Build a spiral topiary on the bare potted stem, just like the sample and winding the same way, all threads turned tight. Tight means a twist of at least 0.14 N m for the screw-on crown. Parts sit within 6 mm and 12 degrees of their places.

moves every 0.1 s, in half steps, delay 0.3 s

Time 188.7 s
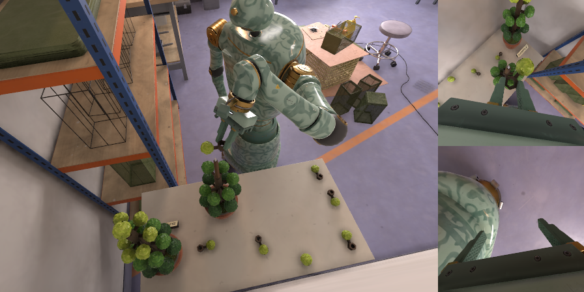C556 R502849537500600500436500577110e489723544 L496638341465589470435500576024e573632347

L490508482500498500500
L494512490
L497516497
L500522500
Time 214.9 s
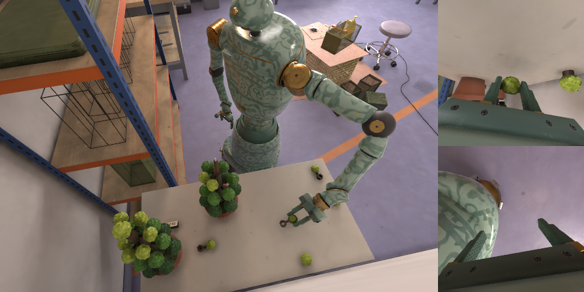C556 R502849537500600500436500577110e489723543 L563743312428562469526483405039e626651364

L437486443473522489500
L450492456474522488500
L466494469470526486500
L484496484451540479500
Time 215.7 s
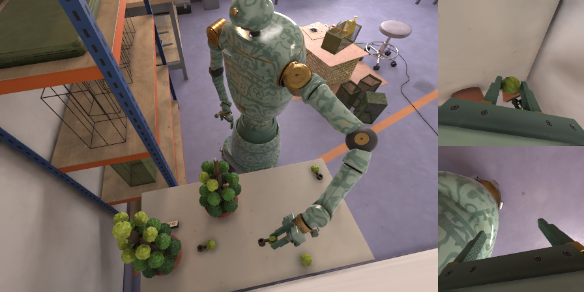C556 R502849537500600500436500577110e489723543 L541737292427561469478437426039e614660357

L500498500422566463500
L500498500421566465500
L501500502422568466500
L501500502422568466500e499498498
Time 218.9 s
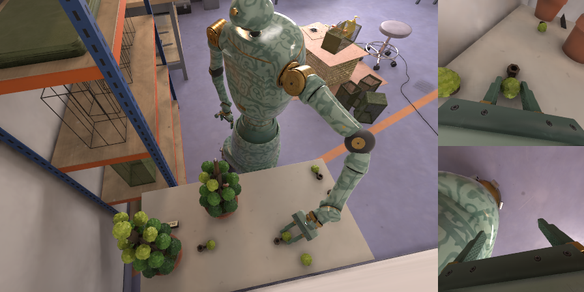C556 R502849537500600500436500577110e489723544 L558754299425557468461500592039e617666360

hold
hold
hold
Le493492495
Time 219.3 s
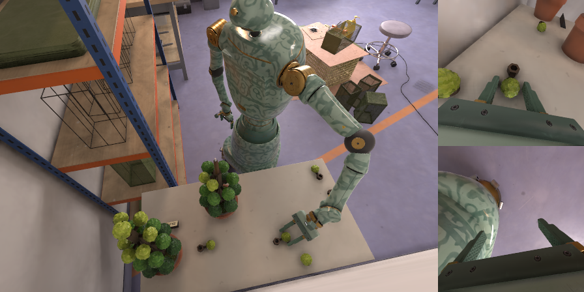C556 R502849537500600500436500577110e489723544 L558753299424557468461500592050e617667360

hold
Le492492494
hold
L500498500e492490494
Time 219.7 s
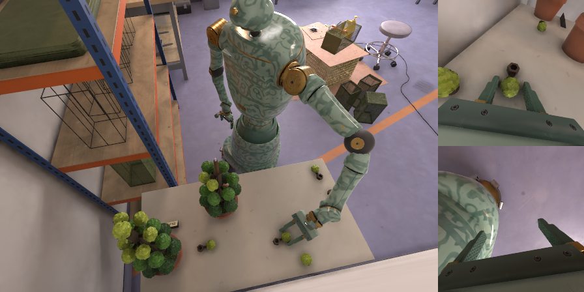C556 R502849537500600500436500577110e490723543 L557753299424557468461501592050e616666359

L501496502e494488492
L500472500
L501452502
L502436499502494499500
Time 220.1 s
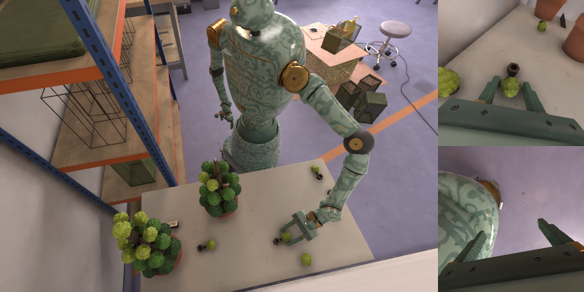C556 R502849537500600500436500577110e489723543 L558753299424557468461501592050e615664358

L502436499505488496500
L502448499508480491500
L503462500510476487500
L498466501508474488500
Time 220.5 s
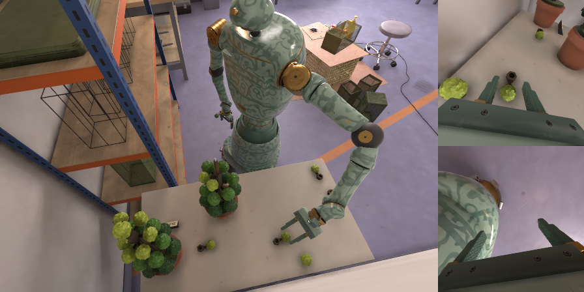C556 R502849537500600500436500577110e489723544 L558741299427559465457500590050e621655361

L493470504507472489500
L484484509505470493500
L478502514500468497500
L478516508500468500500
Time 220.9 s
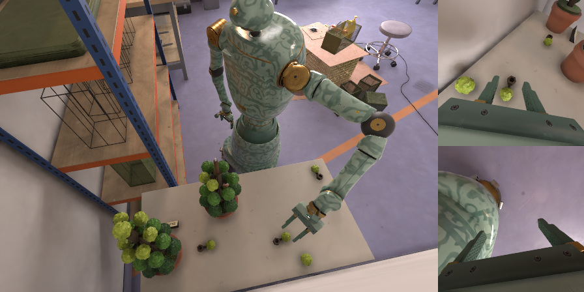C556 R502849537500600500436500577110e489723544 L558734299440567456440499580050e625648364

L486526499500470500500
L496524498500480500500
hold
hold
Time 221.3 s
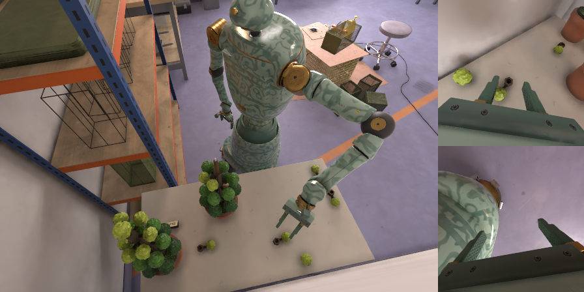C556 R502849537500600500436500577110e489723544 L554736301451568445425500566050e625649363

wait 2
L500500500
L496508495500500500497
L485528482
L477546472500500500497
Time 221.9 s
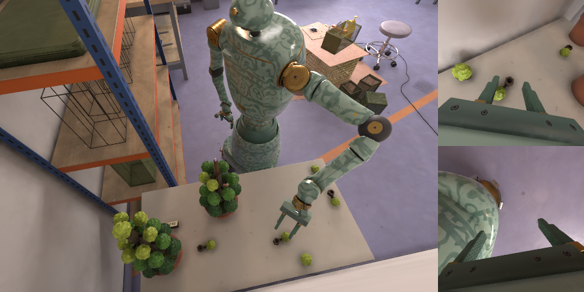C556 R502849537500600500436500577110e489723544 L553738301455568442421500562050e623652362

L475554474
L483548480499500498497
L491538489
L496526495500500500497
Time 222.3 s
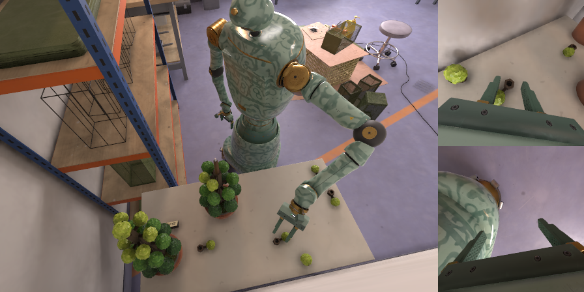C556 R502849537500600500436500577110e489723544 L550745296455568443421500562045e617659358

hold
L500502500500500500496
hold
hold
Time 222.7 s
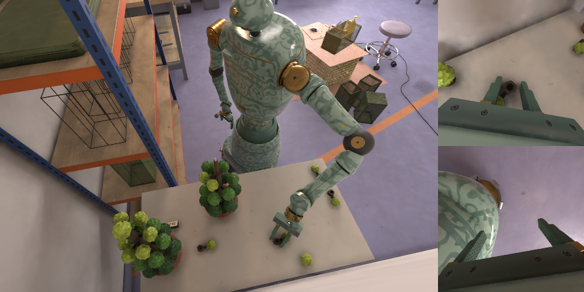C556 R502849537500600500436500577110e489723544 L548753294455568443421500562039e613664357

L500498500500500500484
hold
hold
hold
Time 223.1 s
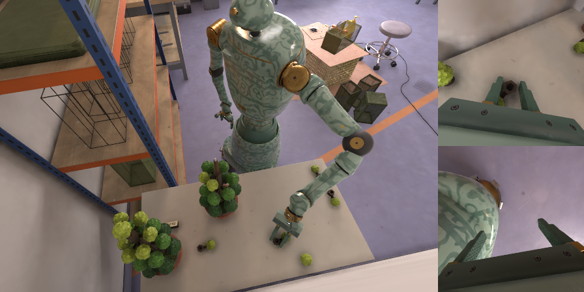C556 R502849537500600500436500577110e489723544 L548753294455568443422500562024e613664357

L501492502500500500492
L501474502
L500456500
L500442500
L500436500
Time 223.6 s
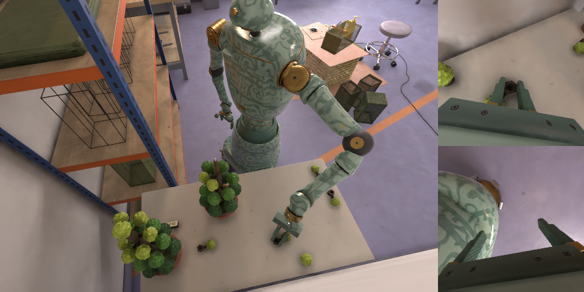C556 R502849537500600500436500577110e489723544 L548752294455568443422500562024e614662357

L500442500
L500456500
L498478501
L500494500
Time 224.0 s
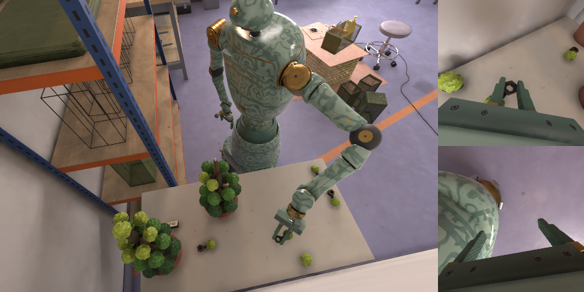C556 R502849537500600500436500577110e489723544 L548739294455568443421500562024e619656359

hold
hold
R500498500 L500496500
R499490498e502490499 L500488500e501492502
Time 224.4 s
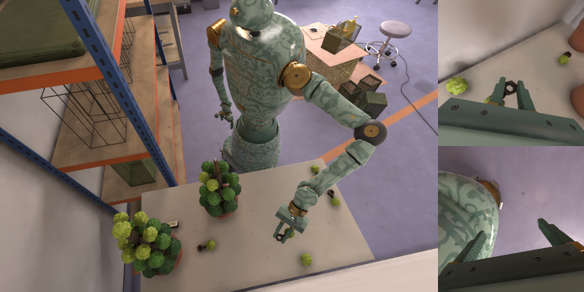C556 R502849537500600500436500577110e489723544 L548735294455568443422500562024e620654360

R496478498e503478500 L500474500e503480503
R499466498e503466500 L501462502e504470505
R500456500498500501500e496458508 L501452502e505466506
R499446498e489452517 L500444500e508460506
